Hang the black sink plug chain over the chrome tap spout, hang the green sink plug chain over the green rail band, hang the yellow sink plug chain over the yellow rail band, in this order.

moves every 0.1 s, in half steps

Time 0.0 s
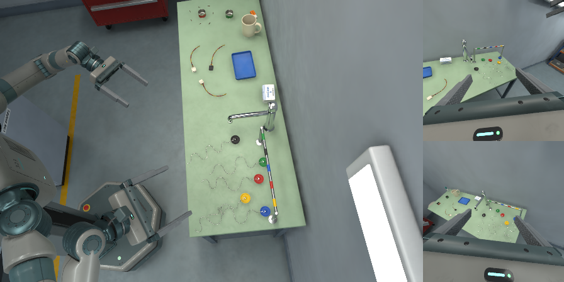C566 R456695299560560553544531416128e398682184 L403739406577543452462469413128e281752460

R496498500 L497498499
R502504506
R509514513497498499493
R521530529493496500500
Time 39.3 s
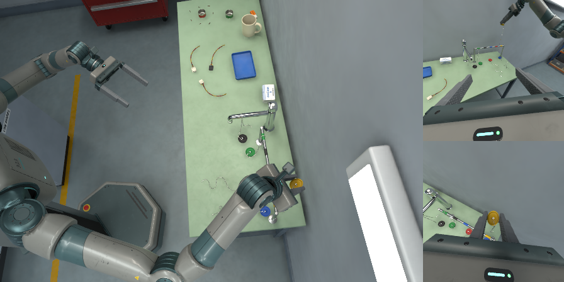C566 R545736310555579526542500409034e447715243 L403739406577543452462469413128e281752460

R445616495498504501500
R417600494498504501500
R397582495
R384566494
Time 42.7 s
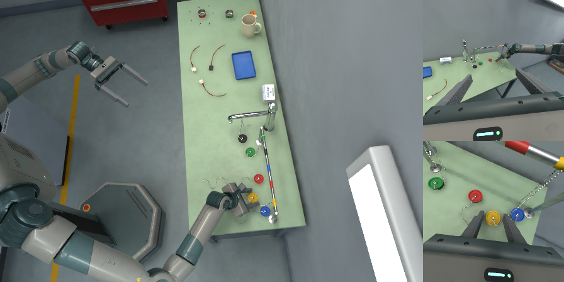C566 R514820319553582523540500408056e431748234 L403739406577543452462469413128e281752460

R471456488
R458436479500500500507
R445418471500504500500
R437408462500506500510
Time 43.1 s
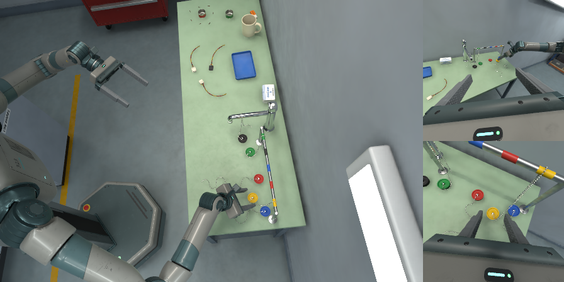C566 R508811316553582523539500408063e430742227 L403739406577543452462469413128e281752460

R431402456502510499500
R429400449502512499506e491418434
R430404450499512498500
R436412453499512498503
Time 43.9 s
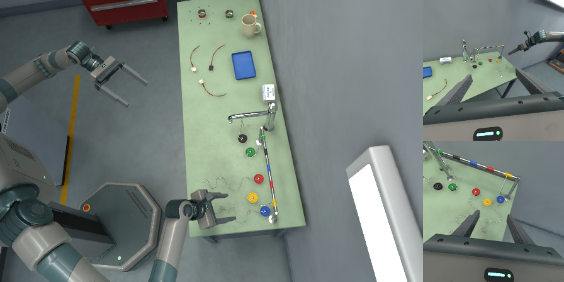C566 R488783302556581517529500404080e427718209 L403739406577543452462469413128e281752460

R494494499500502500500
R497496499
R497498499
hold
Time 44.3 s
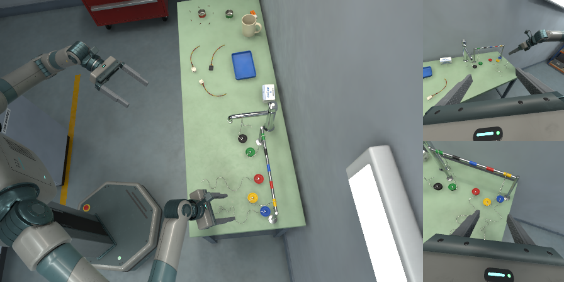C566 R488783301556581517528500404080e427717209 L403739406577543452462469413128e281752460

hold
hold
hold
hold
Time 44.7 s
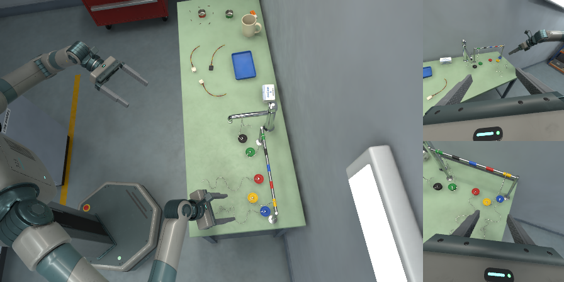C566 R488783301556581517528500404080e427717209 L403739406577543452462469413128e281752460

hold
hold
hold
hold
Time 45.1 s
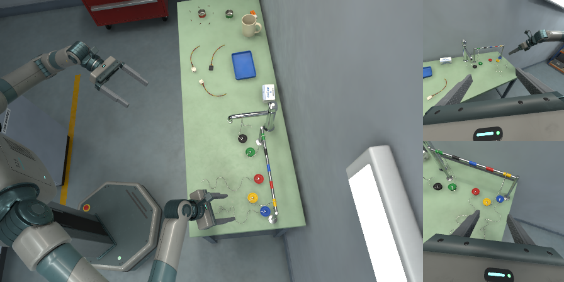C566 R488783301556581517528500404080e427717209 L403739406577543452462469413128e281752460

done
